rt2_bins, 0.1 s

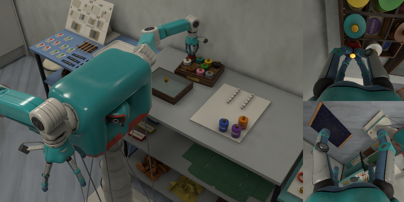R 309 -459 1306, 0 0 -100, 0 100 0, 126, tips 0 -73 123, 72 0 123, 0 72 123, -72 0 123. L -52 815 890, 1 1 -100, 83 -56 1, 10, tips 0 10 123, 12 0 123, 0 -14 123, -11 0 123. Base. Camera 916 -809 2109, -48 59 -65, 80 60 -3

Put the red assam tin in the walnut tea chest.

0 128 128 128 128 128 128 0 128 128 128 128 128 128 128 128 128 128 128 128 129 128 126 128 128 128 255 128 128 128 128 128 128 128 128 128 128 128 128 128 128 128
